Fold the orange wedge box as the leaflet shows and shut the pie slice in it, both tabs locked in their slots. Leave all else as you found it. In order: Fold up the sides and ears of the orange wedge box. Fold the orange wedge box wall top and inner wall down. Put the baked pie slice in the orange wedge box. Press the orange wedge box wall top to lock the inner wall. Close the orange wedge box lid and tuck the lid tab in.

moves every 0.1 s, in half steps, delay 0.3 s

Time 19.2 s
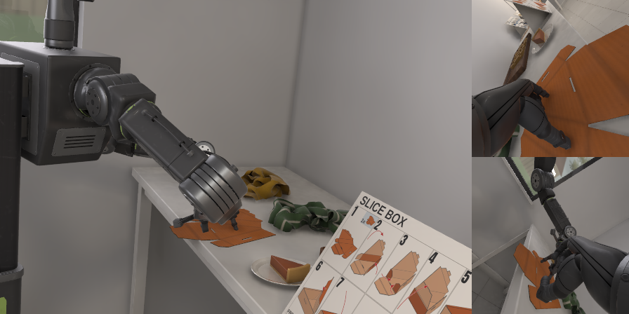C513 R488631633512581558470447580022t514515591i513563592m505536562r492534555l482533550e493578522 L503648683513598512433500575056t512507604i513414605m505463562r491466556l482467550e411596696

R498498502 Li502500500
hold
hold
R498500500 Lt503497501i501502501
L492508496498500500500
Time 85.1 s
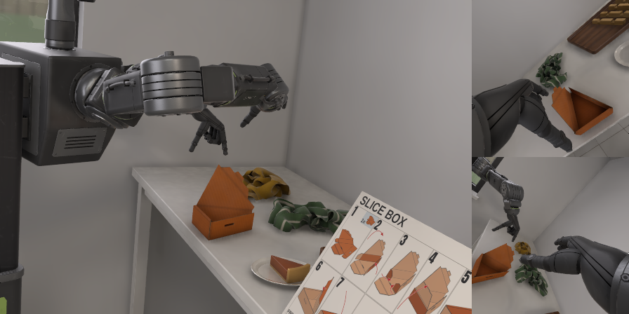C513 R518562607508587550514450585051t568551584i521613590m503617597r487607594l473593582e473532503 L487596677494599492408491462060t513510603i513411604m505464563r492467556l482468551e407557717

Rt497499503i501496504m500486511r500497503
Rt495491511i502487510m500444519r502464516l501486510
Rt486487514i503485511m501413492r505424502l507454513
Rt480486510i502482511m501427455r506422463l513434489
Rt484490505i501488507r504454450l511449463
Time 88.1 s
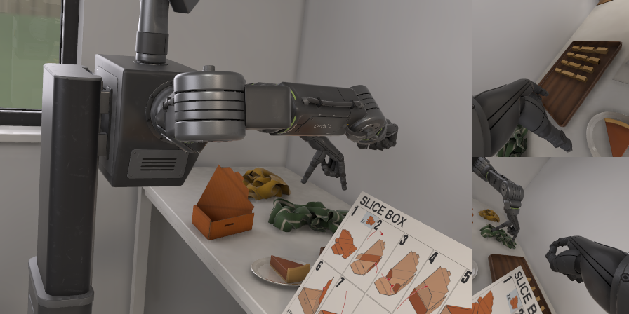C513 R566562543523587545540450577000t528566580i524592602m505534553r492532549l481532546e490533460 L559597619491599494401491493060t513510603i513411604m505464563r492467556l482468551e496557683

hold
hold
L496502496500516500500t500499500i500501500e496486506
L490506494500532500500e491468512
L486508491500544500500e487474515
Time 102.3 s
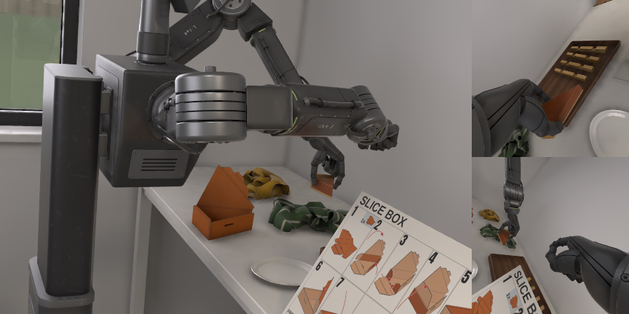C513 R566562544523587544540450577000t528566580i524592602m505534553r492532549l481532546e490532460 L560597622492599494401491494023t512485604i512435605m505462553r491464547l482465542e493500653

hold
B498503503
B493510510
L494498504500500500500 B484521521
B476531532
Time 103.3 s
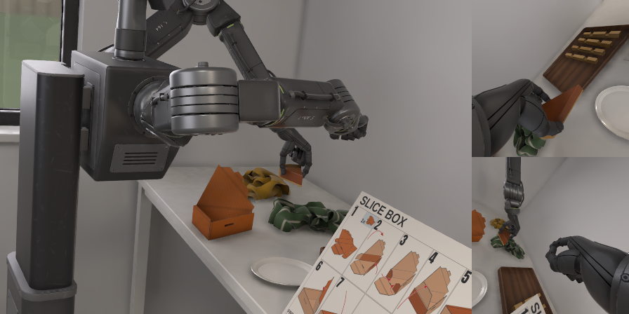C513 R549562570518587547530450581000t528566580i524592602m505534553r492532549l481532546e484532476 L533596647493600493402492481023t512485604i512435605m505462553r491464547l482465542e463500669

B467542543
B473535536
B481526527
B489515516
hold
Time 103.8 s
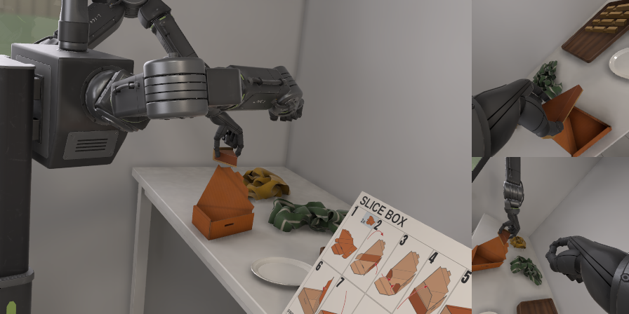C513 R522561601510587549516450585000t528566580i524592602m505534553r492532549l481532546e474533498 L493596674494600492407492465023t512485604i512435605m505462553r491464547l482465542e421500684

hold
hold
hold
hold
hold
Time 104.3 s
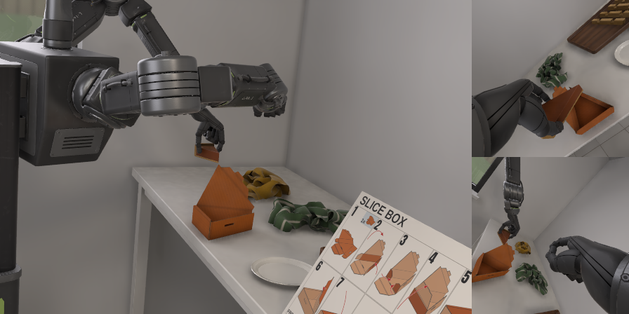C513 R519562605508587550514450585000t528566580i524592602m505534553r492532549l481532546e473533501 L488597677494599492408491462023t512485604i512435605m505462553r491464547l482465542e414500686

hold
hold
hold
hold
hold
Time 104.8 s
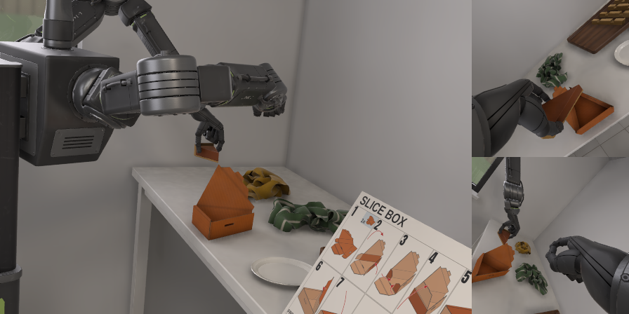C513 R518562605508587549514450585000t528566580i524592602m505534553r492532549l481532546e472532501 L487597677494600492408492462023t512485604i512435605m505462553r491464547l482465542e414500686

hold
L500500494500484498500e510506498
L507504486502470498500e518514497
L511506480502458498500e524520495
L511504478502454498500e528524495
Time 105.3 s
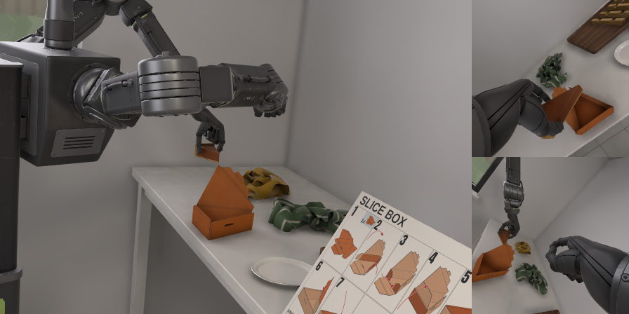C513 R518562605508587549514450585000t528566580i524592602m505534553r492532549l481532546e472532501 L487597677494600492408492461023t512485604i512435605m505462553r491464547l482465542e414500686

L509504476502452498500e530526495
L509504476502452498500e532528493
L509504476502452498500e534534494
L511504478502452500500e536536492
L509506478502452500500e538540492
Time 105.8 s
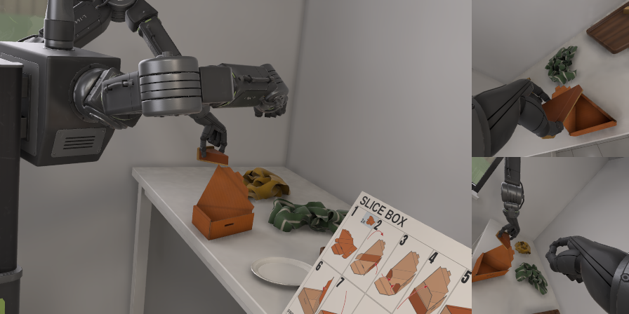C513 R518562605508587549514450585000t528566580i524592602m505534553r492532549l481532546e472532501 L490598673498600492425493434023t512485604i512435605m505462553r491464547l482465542e420505685

L509506478504452500500e538542492
L509506480504452498500e538546492
L509508482504452498500e536548492
L507510484502452498500e534550492
L507512486502452498500e534554492
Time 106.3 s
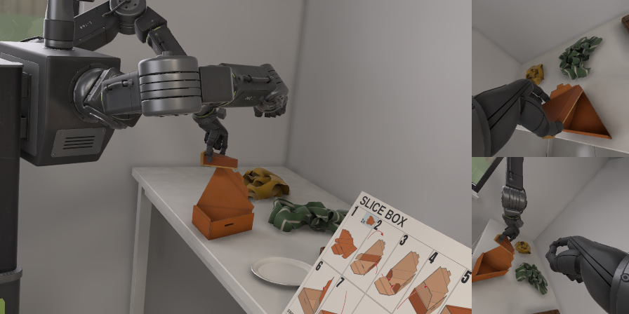C513 R518562605508587549514450585000t528566580i524592602m505534553r492532549l481532546e472532501 L493599668500600494452495412023t512485604i512435605m505462553r491464547l482465542e427512684

L506524492500452498500e534562494
L508538498498452498500e534566492
L508566506496452498500e535572488
L509586512494452498500e535578484
L509600516494452498500e533584481
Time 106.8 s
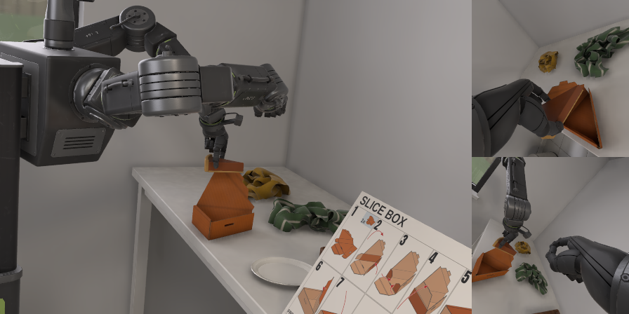C513 R518562605508587549514450585000t528566580i524592602m505534553r492532549l481532546e472532501 L495604666503600495485496401023t512485604i512436605m505462553r491464547l482465542e434524682

L509602518494456498500
L505596516496468496500
L501588514498482498500e514582493
L500578510500492498500e506574498
L498570508e502572500
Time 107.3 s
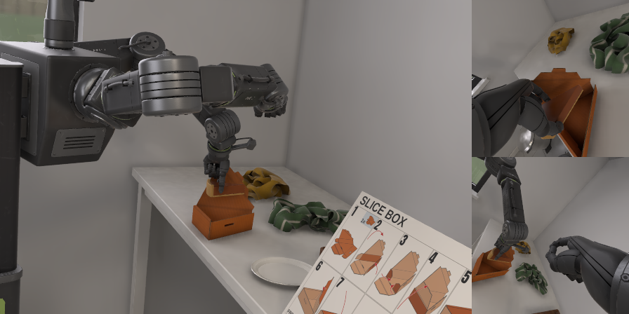C513 R518562605508587549514450585000t528566580i524592602m505534553r492532549l481532546e472532501 L498623669506600492517492402023t512485604i512436605m505462553r491464547l482465542e440541679

L498560506e500560498
L498552504e500554496
L496544502e498548498
L496538500
L496532500
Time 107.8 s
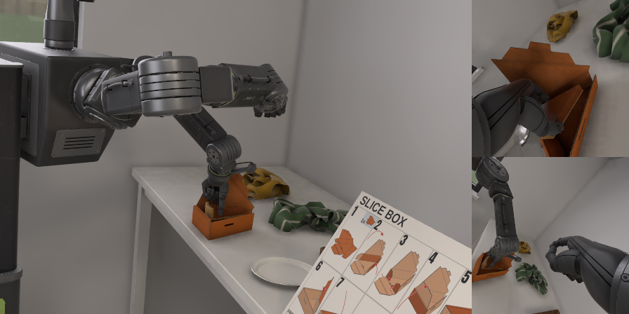C513 R518562605508587549514450585000t528566580i524592602m505534553r492532549l481532546e472532501 L498638671506600493521491403023t512485604i512436605m505462553r491464547l482465542e441554679

L498526500t501491499i501509499
L496518500t500497500i500503500
L498508500t500501500i500499500
Lt500501500i500499500
Lt500502500i500499500
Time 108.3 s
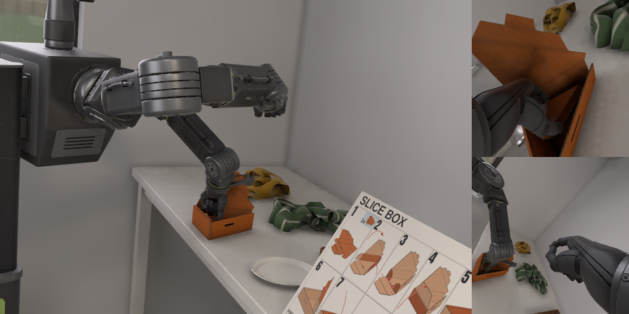C513 R518562605508587549514450585000t528566580i524592602m505534553r492532549l481532546e472532501 L498645671507600493520491402024t512485605i512435605m505462553r491464547l482465542e441561678

Lt500502500i500498500
Lt500503500i500497500
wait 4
L498476502
L498456502e500460506
L496438500e500442508
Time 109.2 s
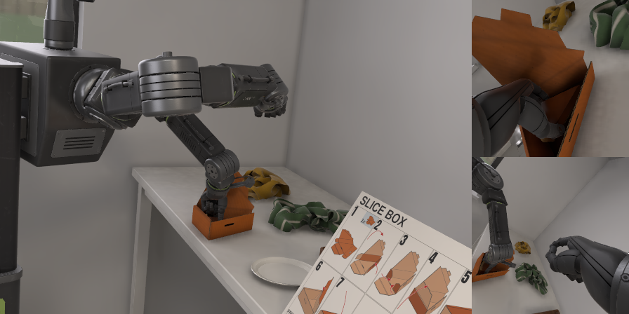C513 R518562605508587549514450585000t528566580i524592602m505534553r492532549l481532546e472532501 L498645671507600493520492402031t512490605i512430606m505462553r491464547l482465542e441561678

L492432496t500504500i500497500m500501502r500500501l500500501e502434506
L483430487500502500500i500498500m500501505r500503503l500502504e496430508
L473430479500506500500m500501506r500501504l500501503e498428504
L471440477502516502500i500499500m500500505r500502504l501502503e489438512
L471456479504528502500m500500504r500501505l501501504e487454515
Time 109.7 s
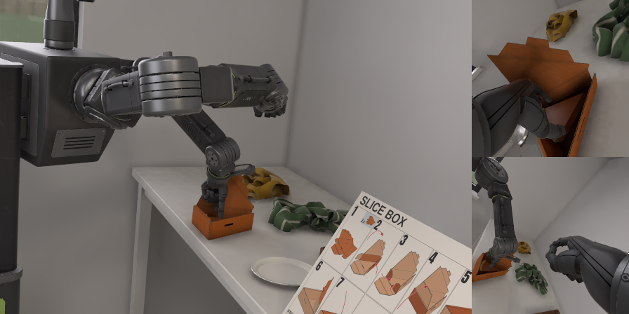C513 R518562605508587549514450585000t528566580i524592602m505534553r492532549l481532546e472532501 L498634670507599493520491402035t512493605i512428606m505463555r492465548l481466544e441550680

L475468483504540504500m500500503e485474523
L475474485506546504500t500501500r500500503e485478523
L475476485506548502500e483482527
L473478485506550502500i500499500l500500501e481484529
L473478485506550502500e478490533
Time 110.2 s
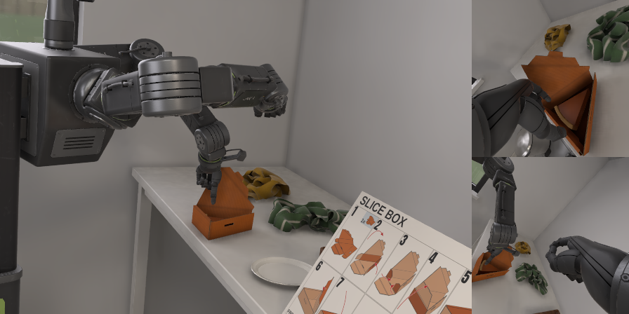C513 R518562605508587550514450585000t528566580i524592602m505534553r492532549l481532546e472532501 L493625666505600494500494400036t512494605i512427606m505463562r492467555l482468549e438541683

L473480487506550502500t501501500e478494533
L470482489506550502500e476490533
L470484491506550502500t500501500i500499500e481472519
L470486495506550500500t500501500e482454509
L468488497508550500500t500501500e484444501
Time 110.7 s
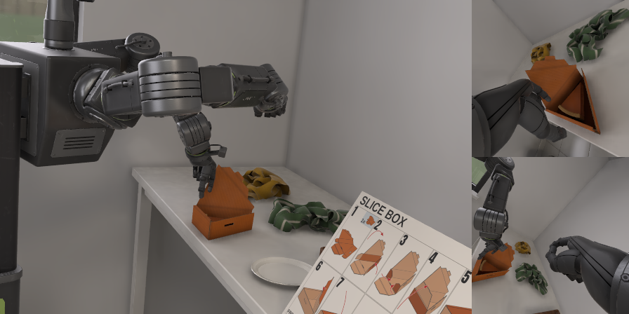C513 R518562605508587550514450585000t528566580i524592602m505534553r492532549l481532546e472532501 L487621663502600498465498406038t513495605i512426606m505463562r492466555l482468550e434538690

L466490500508548498500e480450505
L464492502508548496500t500501500i500499500e475460515
L460494506508548494500e469478529
L460496508508550494500t500501500i501499500e460502550
L458498508506550494500e449524568
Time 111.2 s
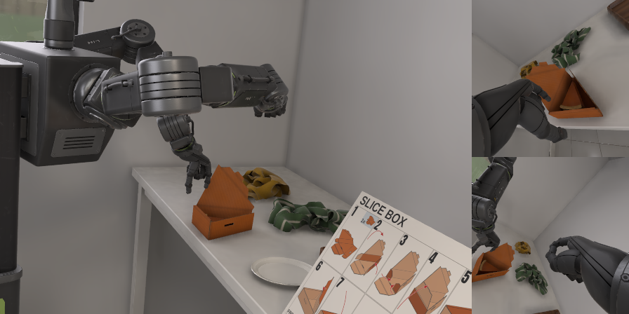C513 R518562605508586550514450585000t528566580i524592602m505534553r492532549l481532546e472533501 L481619663502600503435504424040t513496605i512425606m505463562r492466555l482468550e430528692

L460500510506548494500t500501500i500499500e443536574
L459500512506548494500e441528565
L461502514508548492500t500501500i500499500e446512552
L461502514508550492500e444506546
R494504502 L463502516508550494500t500501500i500499500e429518555
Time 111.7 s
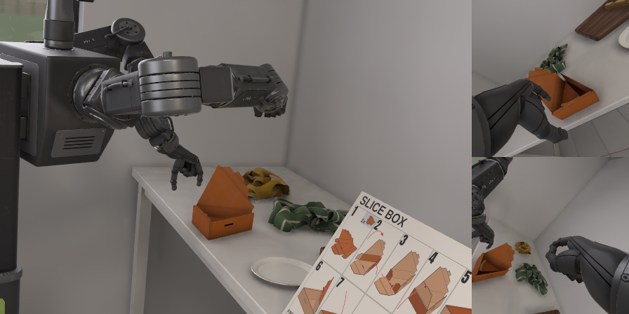C513 R518562605508587550514450585000t528566580i524592602m505534553r492532549l481532546e472533501 L474618665508599506413510452042t513498605i513424606m505463562r492466555l482468550e420532704

R483534515496504500500e512502507 L467504519508548494500e419534560
R471568533492508502500 L471504521506548494500t500501500i500498500e409546560
R462590544490510504500 L475506523504546490500e403554556
R460598546488510503500 L479506527503544486500t500502500i500498500e396556551
R460594544490510502500 L481506529501540484500e396558541
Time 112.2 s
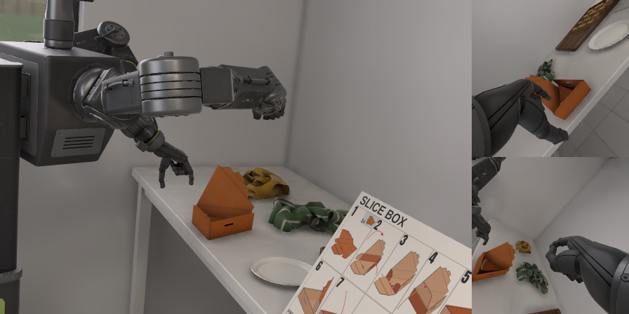C513 R517565606508587549515451586000t528566580i524592602m505534553r492532549l481532546e473533501 L468619667514599508403515482043t513499605i513423606m505463562r492466555l482468550e409534712

R458590542490508502500 L485506529499536484500t500501500e404548532
R458586542492506502500 L487508531499534486500t500501500i500499500e415540522
R456594546490506504500 L490510538499536484500e421530516
R458604550490508504500 L492512544497542482500t500501500i500499500
R458612552488510503500 L494512546497544482500t500501500
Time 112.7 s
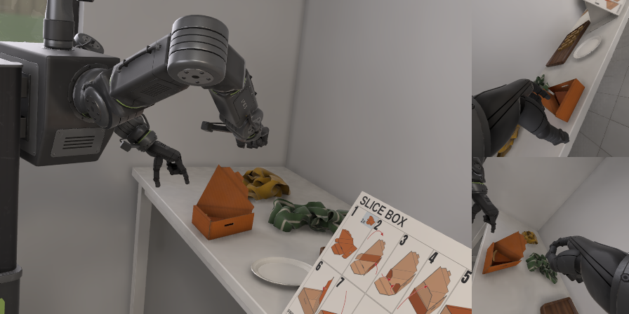C513 R509586615510591540523458588000t528566580i524592602m505534553r492532549l481532546e485514518 L465620673526596503404525514047t513501605i513420606m505463562r492466555l482468550e386546723

R458610550488512503500 L496514548497546482500t500502500i500498500
R456604548488512501500 L498514546499546480500
R458596544488512501500e568566635 L502514544499546480500t500502500i500498500
R462586542488510501500e553578606 L508512540497540480500
R466576541488510503500e540578588 L518510539493534480500t500503500i500498500
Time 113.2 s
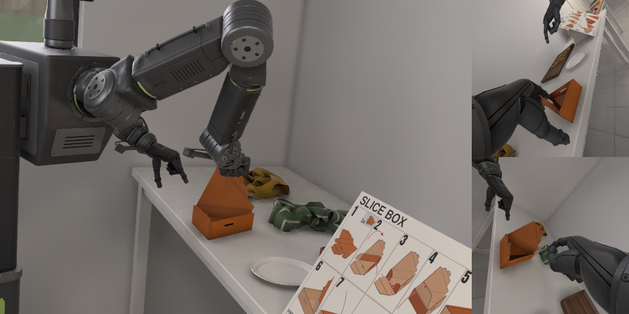C513 R501608626510594532530466589000t528566580i524592602m505534553r492532549l481532546e505513551 L465623682538592492417537542051t513504605i513417606m505463562r492466555l482468550e372553725

R470566539490508504500e531576569 L540510538489526477500
R474558537e523572557 L562512539487518477500t500503499i500497499
R476550535e511550577 L586514542485514477500
R485536525e501526572 L598514542485512477500
R489518516 L579508532489508481500t500501500
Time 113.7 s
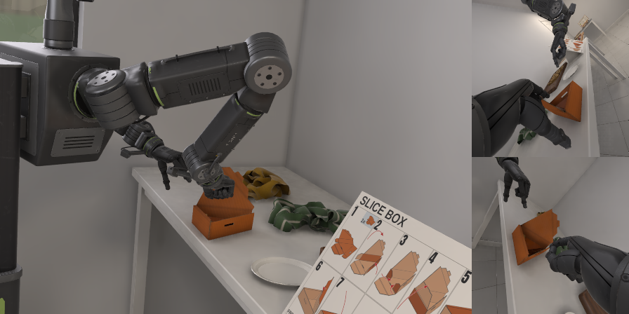C513 R494624634510597524536474589000t528566580i524592602m505534553r492532549l481532546e513528570 L471625690547585478436551557055t513507604i513416605m505463562r492466555l482468550e371566723

hold
hold
hold
hold
L500500500
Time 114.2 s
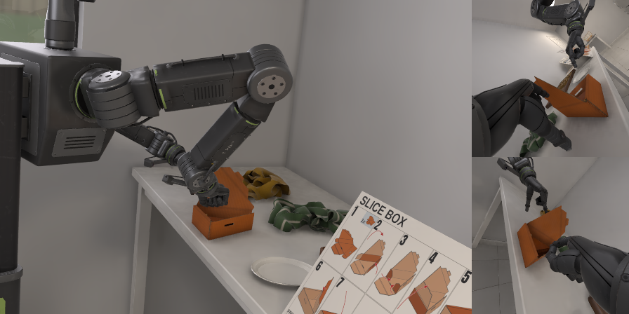C513 R492628638510597524537474589000t528566580i524592602m505534553r492532549l481532546e514531579 L485627696554578469445561557057t513509604i513415605m505463562r492466555l482468550e383576720

hold
hold
hold
hold
R500500498 L498498496
